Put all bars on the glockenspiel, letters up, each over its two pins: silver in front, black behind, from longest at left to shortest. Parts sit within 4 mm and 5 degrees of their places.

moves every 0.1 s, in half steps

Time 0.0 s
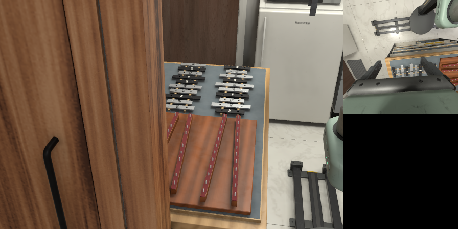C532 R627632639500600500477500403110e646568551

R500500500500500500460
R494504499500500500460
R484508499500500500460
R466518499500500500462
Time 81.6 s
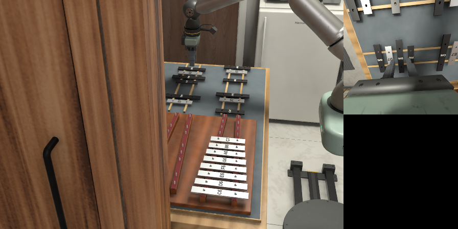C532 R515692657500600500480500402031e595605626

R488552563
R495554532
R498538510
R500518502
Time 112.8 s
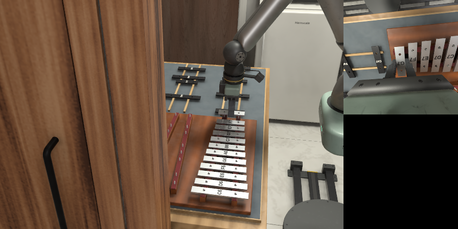C532 R545699564500600500479500402023e609580587

R500520500
R500514500
R500510498
hold
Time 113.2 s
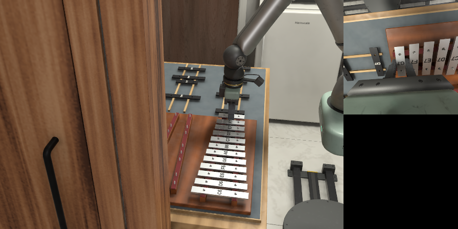C532 R545702564500600500479500402023e607581587

hold
hold
R500500500500500500503
hold
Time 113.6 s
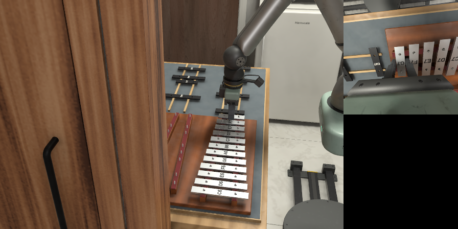C532 R545702564500600500479500402026e607582587

R500494500
R500482500
R494466507
R483450521
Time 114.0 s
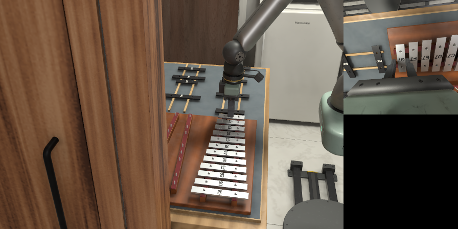C532 R544697565500600500479500402026e609580587

R464450541
R445468564
R433486580500500500505
R430496585
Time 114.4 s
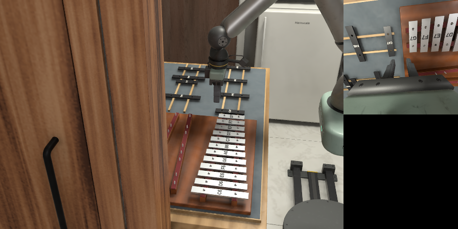C532 R534690577500600500479500402031e608582592

R430500585
R428502585500500500500
R429500583e456544544
R429500583
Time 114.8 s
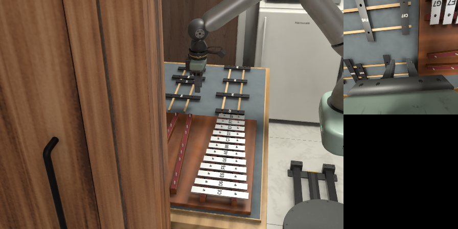C532 R516690598500600500479500402031e598590601

R431512583
R436530578
R450546561
R470556536
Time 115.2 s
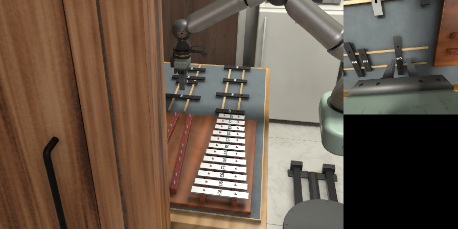C532 R504696613501600500479500402031e587603608

R486546515
R495526505
R498510500
R500504498
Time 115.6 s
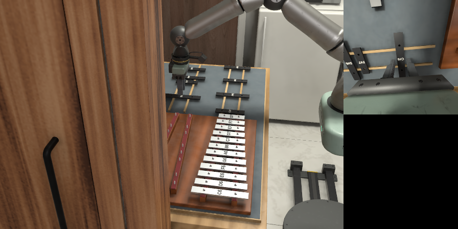C532 R502703615500600500479500402031e584607610

hold
hold
hold
R500510500
R500520500500498500500
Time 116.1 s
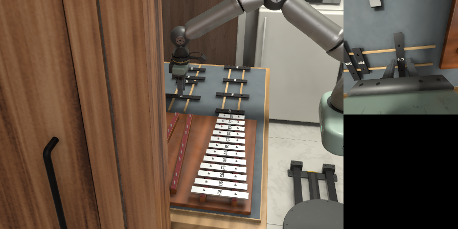C532 R502704615500600500479500402031e584608610

R500526500
R502524498
R500516500
R500508500
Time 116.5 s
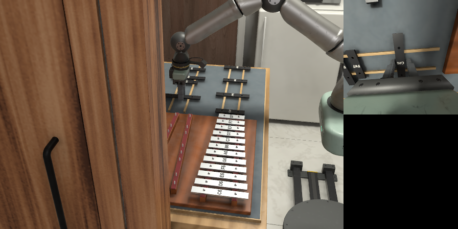C532 R502709615500600500480500402031e583610610

R500504500
hold
R500500500500500500497
hold
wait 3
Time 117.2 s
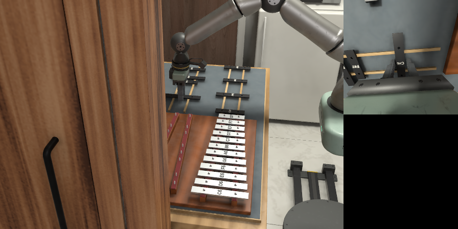C532 R502709614500600500480500402031e583610610

hold
R500500500500500500497
hold
R500500500500500500497
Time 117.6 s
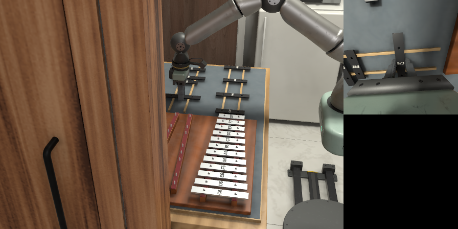C532 R502709614500600500480500402025e583610610

hold
R500500500500500500497
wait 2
R500490500
R500476500
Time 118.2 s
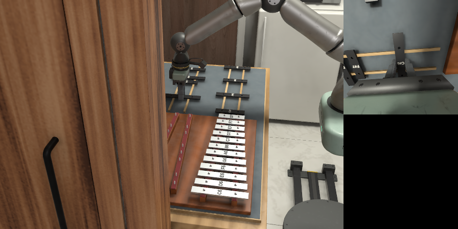C532 R502709614500600500480500402023e583609610

R500454500
R499436494
R497430469
R493434439
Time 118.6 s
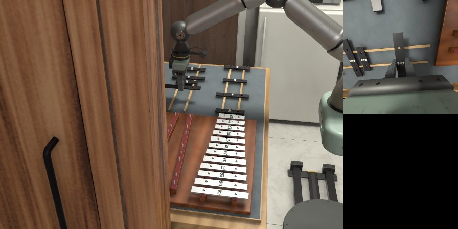C532 R502698613500600500480500402023e586604607

R490458416
R488484403
R488498397
R488500397
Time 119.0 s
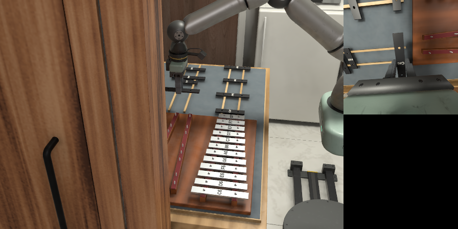C532 R500690591500600500480500402023e585602597

R488500397e484510460
R488500397
R490500397
R488500397
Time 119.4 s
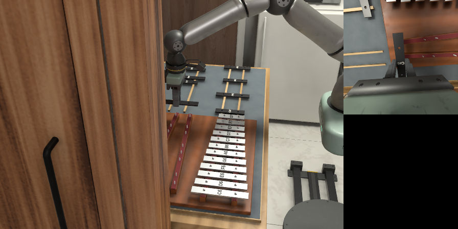C532 R497690571500600500480500402023e581605587

R488500397
R490500397
R490500397
R487500399
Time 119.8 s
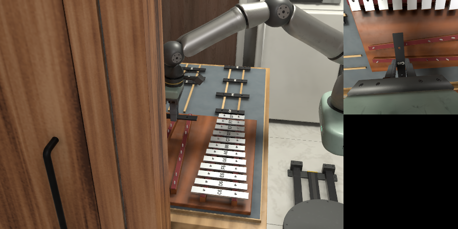C532 R495690545500600500480500402023e578611574

R487502399
R489500401
R491500418
R492500441
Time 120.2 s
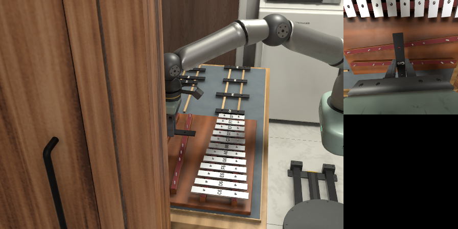C532 R493690524500600500480500402023e574621561

R495500466
R498500483
hold
hold
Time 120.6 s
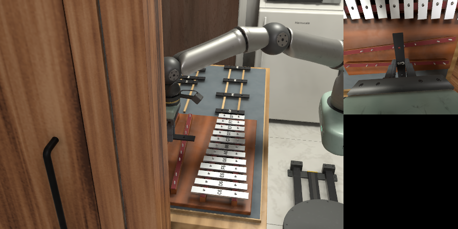C532 R492690519500600500480500402023e574626557

hold
hold
B500504500
B500515500
B499530500
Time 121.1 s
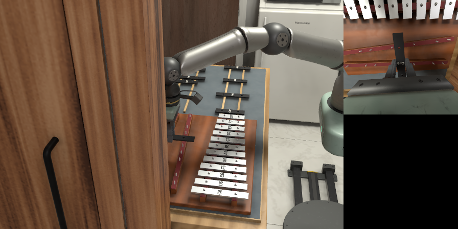C532 R491690517500600500480500402023e573625555

B498544500
B499552500
B499555499
B498553499
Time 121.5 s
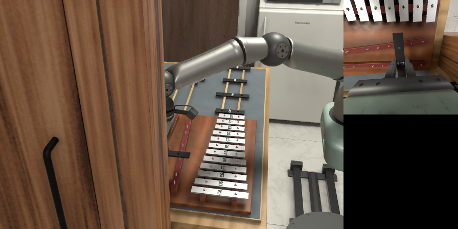C532 R487690495500600500480500402023e568625534

R502500500500502500500 B498546500
B499534500
B500520500
hold
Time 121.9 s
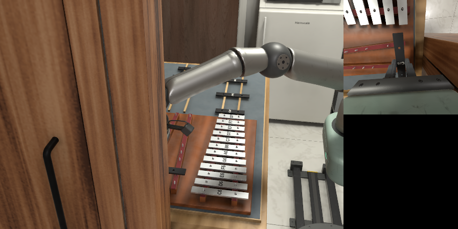C532 R484691480500600500479500402023e565625518

R500498502
hold
hold
hold
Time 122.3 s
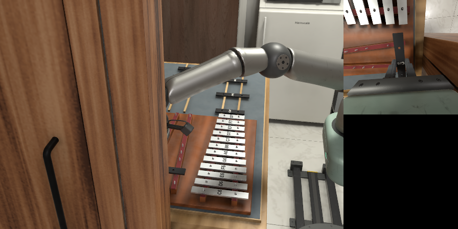C532 R483690480500600500479500402023e565626518

hold
R502512500
R505526503
R503536503
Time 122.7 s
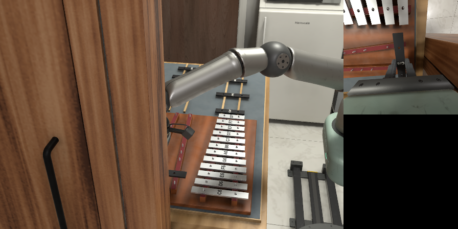C532 R484694480500600500479500402023e565625518

R500540500
R500536500
R500526500
R500514500
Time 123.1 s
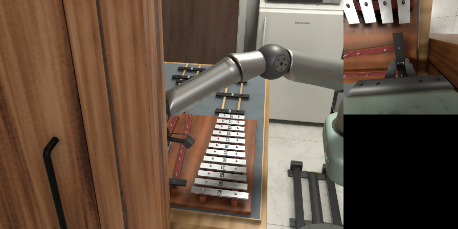C532 R484701480500600500479500402023e564627519

R500510500
hold
hold
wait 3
R502500502
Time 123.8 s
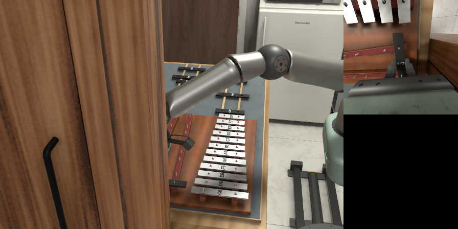C532 R484702480500600500479500402023e564627519

hold
hold
hold
R500500500500500500503
hold
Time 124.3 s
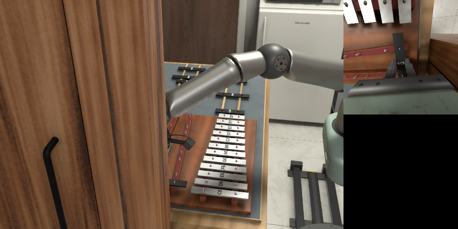C532 R484702480500600500479500402023e564627519

R500494500
R500482500
R502466509
R503450525
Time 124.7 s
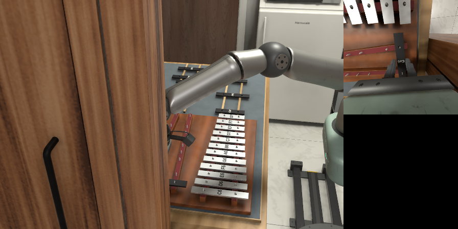C532 R484698481500600500479500402026e565625519

R507450553
R513466583
R516484604500500500505
R517494610
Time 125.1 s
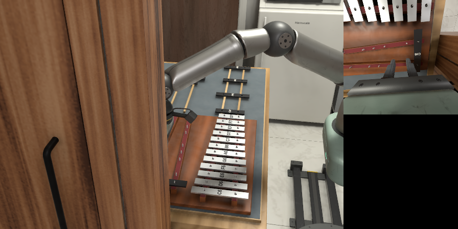C532 R487690498500600500479500402031e569612530

R517500608
R517500608
R517500608
R517500608
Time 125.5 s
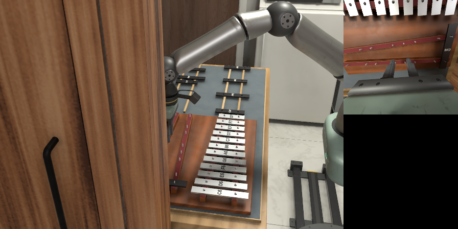C532 R490690522500600500479500402031e574604544

R517500608e520480560
R517500608
R517500608
R518500606
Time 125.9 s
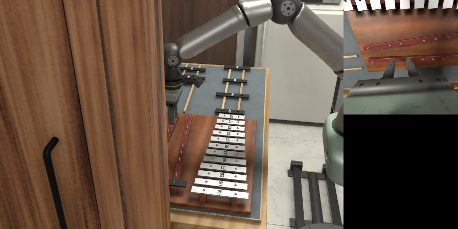C532 R494690546500600500479500402031e578600556

R517500608
R517498608
R515498608
R517500610
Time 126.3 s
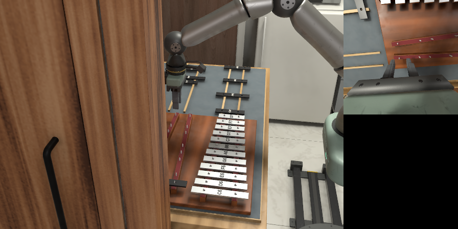C532 R498690571500600500479500402031e582599566

R517502610
R517500608
R518500606
R515500608
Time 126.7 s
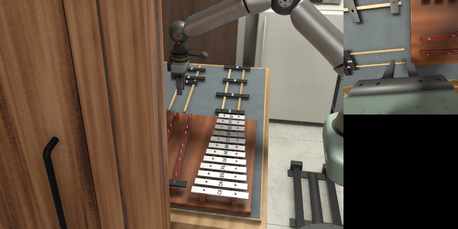C532 R502690595500600500479500402031e585600577

R515502608
R517500608
R517500608e507530553
R517500608
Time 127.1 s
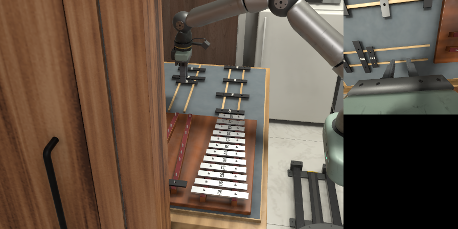C532 R505690620500600500479500402031e586606588

R517502608
R517500608
R516510606
R515530600
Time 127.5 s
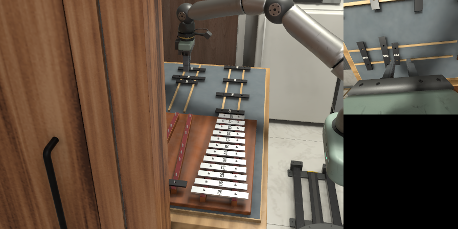C532 R509691644500600500479500402031e585617598

R512546578
R508556549
R504548521
R501528506
